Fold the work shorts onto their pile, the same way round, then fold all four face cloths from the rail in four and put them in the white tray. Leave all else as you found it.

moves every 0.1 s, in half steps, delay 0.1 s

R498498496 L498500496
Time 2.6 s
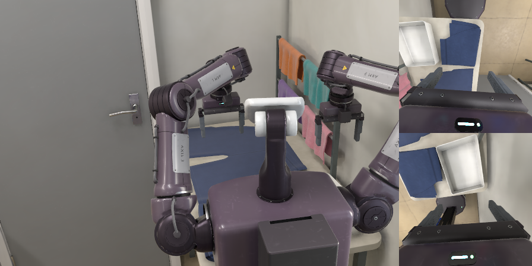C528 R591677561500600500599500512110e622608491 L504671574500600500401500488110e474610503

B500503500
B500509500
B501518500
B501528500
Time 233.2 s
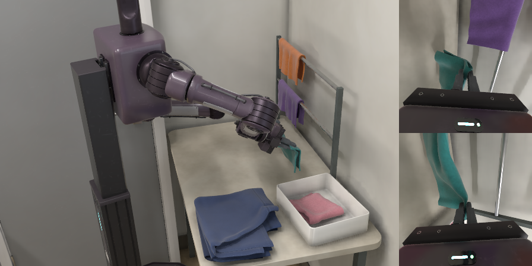C528 R574725640584553514552415509005e531647556 L566726689584553514552415509010e429694683

R498516501501500502500 L498516501
R497522499499500503500 L498520501499500503500
R497520499499500503500 L496520502
R496520500500500504500 L496520500499500503500
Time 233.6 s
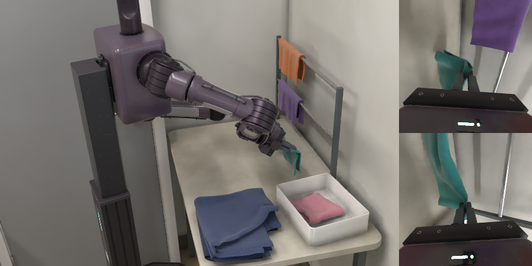C528 R574730640583554514553416509005e531649557 L566730689583554514553416509010e429694683

R496522500 L496522500500500504500
R493520499499500503500 L495520498500500504500
R488518499498500505500 L488518499499500503500
R480516497 L478516498499500503500
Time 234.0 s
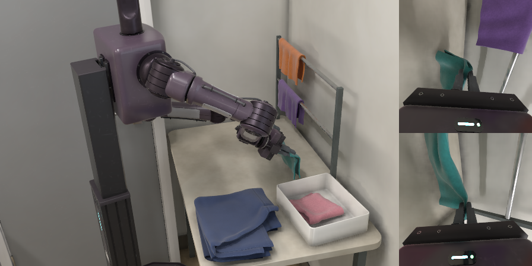C528 R573735639581557514556418509005e530652558 L565735689581556513556417509010e430694683

R473514496500500504500 L471514497500500504500
R463514495500500504500 L465514494500500504500
R461514494500500504500 L459514495497500504500
R459514495497500504500 L459516495498500505500
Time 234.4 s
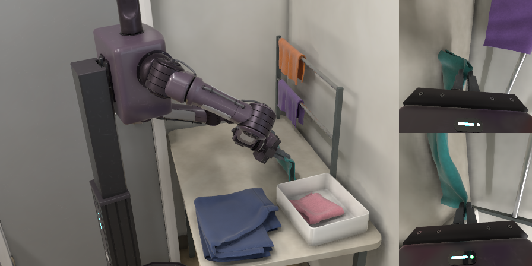C528 R566738638579559514558419509005e529653558 L558738687580559513558419510010e424695683

R459516495497500504500 L460518496500500504500e474504493
R463520495500500504500 L465520494500500504500
R468522494500500504500 L470522495
R470526495498500505500 L473522496499500503500
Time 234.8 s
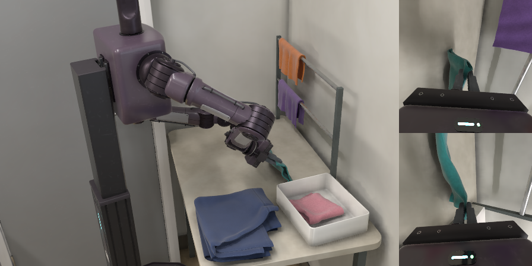C528 R558743637578562513561421510005e528655558 L550743686577562513561421510010e418695682

R473526496498500505500 L473526496498500505500
R476526497500500504500 L473526496
R475526495500500504500 L474526498500500504500
R475526495500500504500 L474526498500500504500
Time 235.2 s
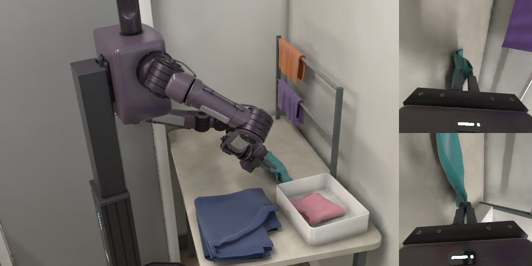C528 R553749636575565513564424511005e527658560 L545749685575565512564424511010e414696682

R476524497500500504500 L475524495499500503500
R476522497499500503500 L475522495499500503500
R476520497499500503500 L478520496499500503500
R478516496499500503500 L478518496499500503500
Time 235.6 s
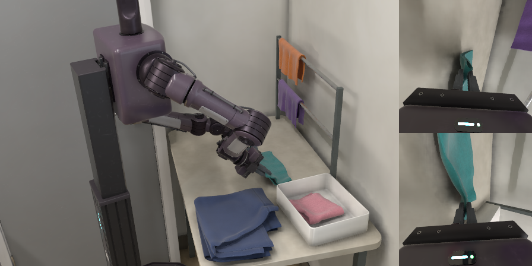C528 R548754635574566513566425511005e526660561 L540754684574567512566425511010e411695682

R478516496 L478516498
R478514496 L478514498
R478512498499500503500 L480512497501500502500
R483510498 L482510496
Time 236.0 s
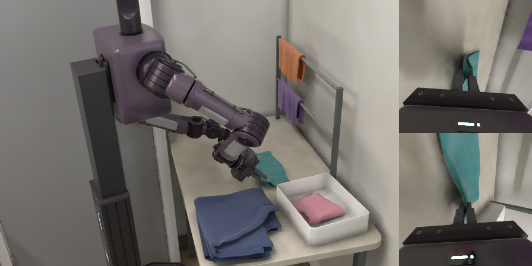C528 R544758635573567512567426511005e525662563 L536758684573568512567426511010e409695682

R485508497 L485508497
R490504498
hold
L497500499
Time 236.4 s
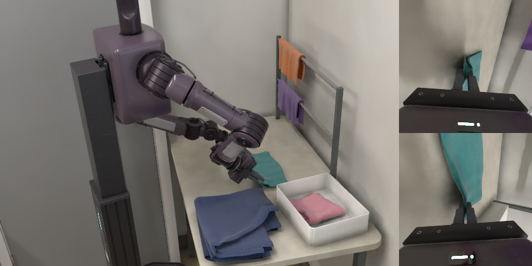C528 R542759634572568512567427511005e524663563 L534759684573568512567426511010e407695682

hold
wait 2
L500498500
R499500498
hold
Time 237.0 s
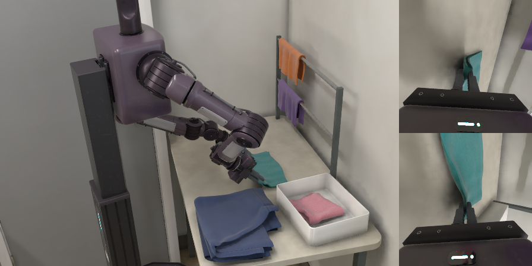C528 R542759634572568512567427511005e524663563 L534759684573568512567426511010e408695682

L499500498
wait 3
R497498499500500500523 L498498501500500500518
hold
hold
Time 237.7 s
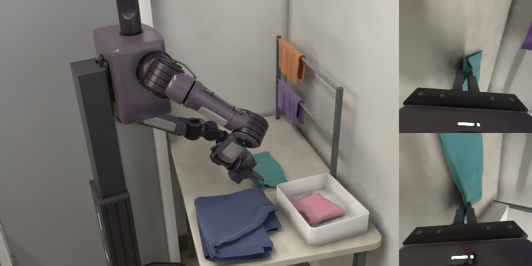C528 R542759634572568512567426511005e524663563 L534759683573568512567426511010e408695682

L497498499
hold
hold
hold
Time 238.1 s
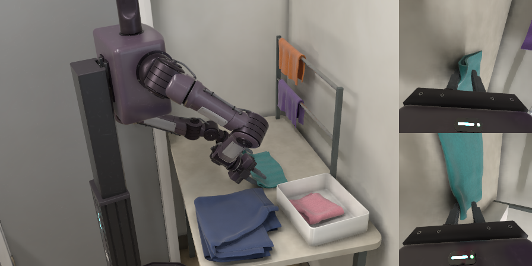C528 R542759634572568512567427511028e524663563 L534759683573568512567426511028e408695682

hold
R496498500 L496498500
R487496498 L486498499
R478494496 L478496496
R473492496 L473490496
R473488496 L474486498
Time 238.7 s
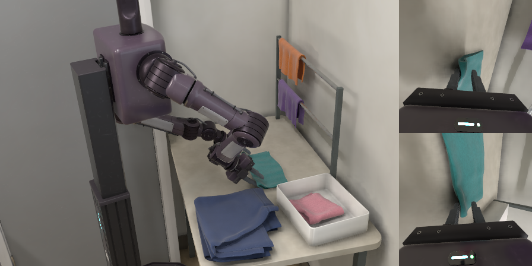C528 R538758633572568512567427511028e525662564 L530758683573568512567426511028e404695682

R478482498 L478484498e479496495
R484478499 L486478499
R489474501 L489474501
R490472503 L490472503
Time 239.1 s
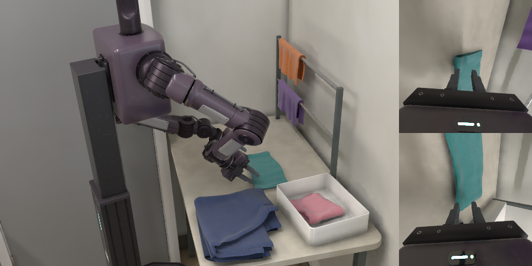C528 R535754633572568512567427511028e526660564 L527754683573568512567426511028e399694682

R493472504 L493472504
R495476503 L496476505
R498486501 L496486502
hold
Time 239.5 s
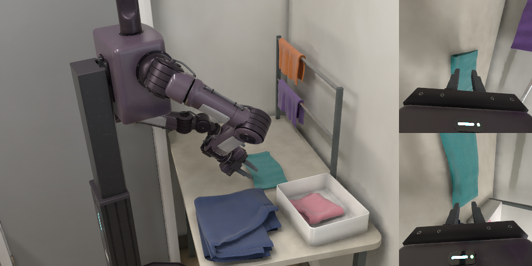C528 R534749634572568512567427511028e527659562 L526749683573568512567426511028e397693683

hold
hold
hold
Re505494504
hold
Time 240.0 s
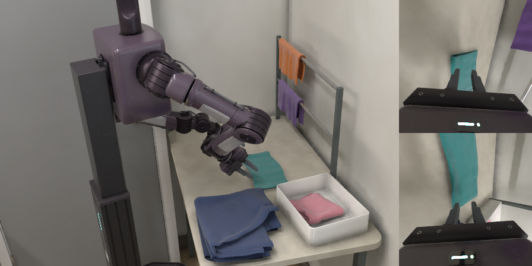C528 R534749634572568512567427511028e527658563 L526749683573568512567426511028e397693683

Re505492506
R496498502501502502538 L501494502500500500515
R501492506502508504500 L504486507499500498500
R501490506504512507500 L507480514
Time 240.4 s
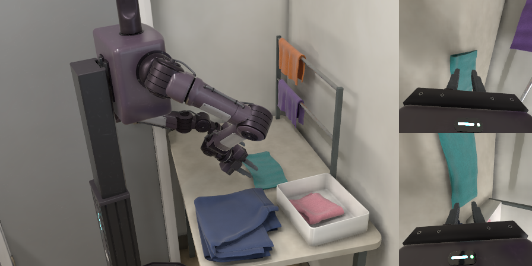C528 R534748635572569511568427509028e527659563 L526748684573567512566426511033e398693683

R504486507505514506500 L509476518501498497500
R503486510506516508500 L512472519502498495500
R504486512507518510500 L513468520
R506486511506518508500 L514466522500500496500
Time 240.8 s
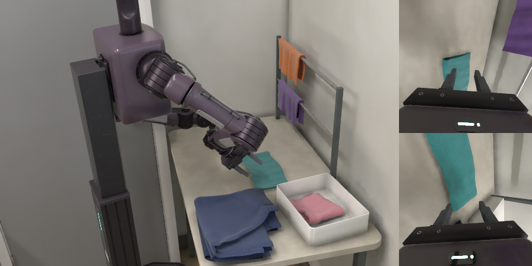C528 R535746637568573506573432497066e521665557 L529742688574565513564424511043e399693685

R507486512506520508500 L513464525502498495500
R506488515507520510500 L515462524502498495500
R506488515508522511500 L516460526502498495500
R507488514510524511500 L517458527500498496500e513502502
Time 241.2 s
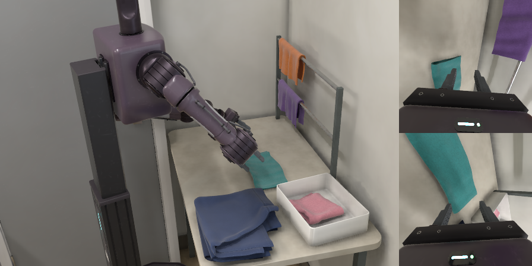C528 R537743640562578499577438481066e512674555 L533734694577562515561422512043e400693687

R507490517510524511500 L517458527500498496500e514502501
R507490517509524513500 L518456529502498495500e515502508
R507492517509526513500 L519456531501498493500e516502510
R507494517511526512500 L519456528501498493500e518502509
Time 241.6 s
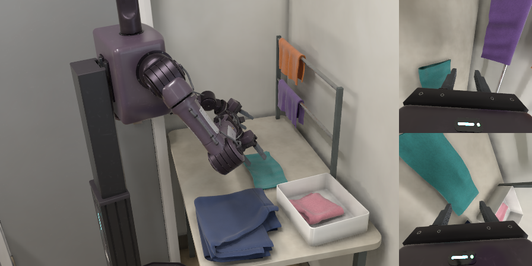C528 R539741644553584494577448462066e503683558 L537725701579559516558419512043e403694688

R508494516511528512500 L518456529502498495500e520502508
R508494516509528513500 L519456528502500495500
R507496517509528513500 L517458527502498495500
R508498519509528513500 L516458526502498495500
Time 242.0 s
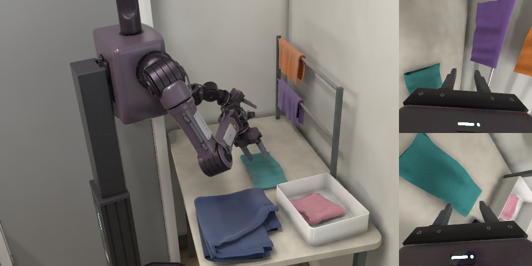C528 R541741648542590490571460443066e495688566 L542715707581556518554417512043e407694690

R508498519511528512500 L516460526502498495500
R508502519512528514500 L515462524502498495500
R508504519510528515500 L514466522500500496500
R508506519509528513500 L513468520500500496500
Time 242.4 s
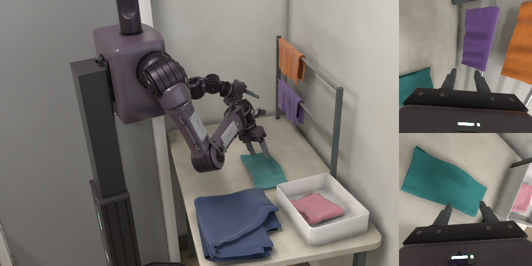C528 R543741652529595489561473425066e490691575 L545707713583553519551415512043e411694692

R508510519511526512500 L512470519500498496500
R508512516511526512500 L510472515
R506514515509526513500 L508476511501500497500
R506514515508524511500 L505482509503500496500
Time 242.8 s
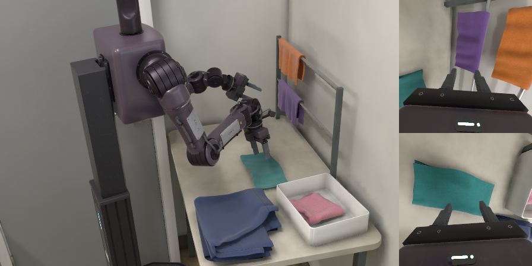C528 R545744656517598492546484413066e487691584 L548702717584551519549414512043e414694693

R505516513510524511500 L502490504
R504518512510522511500
R503520510507520510500
R502520508506518508500
